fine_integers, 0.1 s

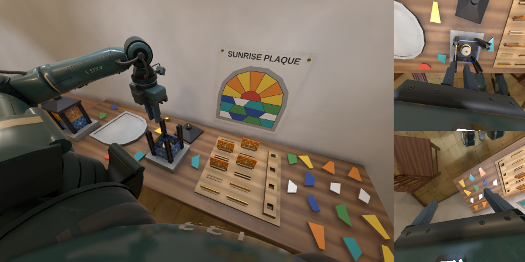R 373 -303 393, 0 0 -100, 0 100 0, 110. L 325 429 202, 0 -1 -100, 8 -100 1, 20. Base. Head 39 42. Camera 94 53 520, 57 46 -68, 63 -78 0
37261,-30331,39284,3,-31414,1,11000,32536,42927,20179,31301,1209,39,1973,0,0,0,6816,7409

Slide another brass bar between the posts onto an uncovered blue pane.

37266,-30348,39278,3,-31415,-5,11000,32411,39591,20779,31368,-1253,-54,1974,7,-3,-2,6811,7407
